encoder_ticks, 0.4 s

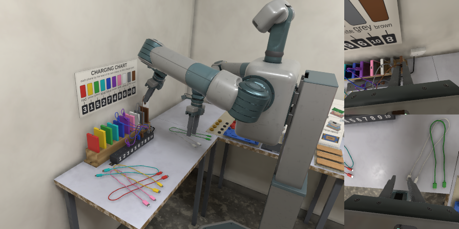R joints 78 41 -101 135 -112 75 105, 408 -125 95, 1 15 -99, -15 -98 -15, 42. L joints 104 -6 -117 75 -99 62 -93, 733 -129 220, 47 0 -88, 0 -100 0, 7. Torso joints 765. Base. Camera -51 961 733, 44 -80 -41, -86 -50 6
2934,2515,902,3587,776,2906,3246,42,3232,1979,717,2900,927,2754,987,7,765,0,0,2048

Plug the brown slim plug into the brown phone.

2883,2472,871,3604,720,3004,3472,42,3222,1975,713,2877,924,2746,974,0,765,0,0,2048
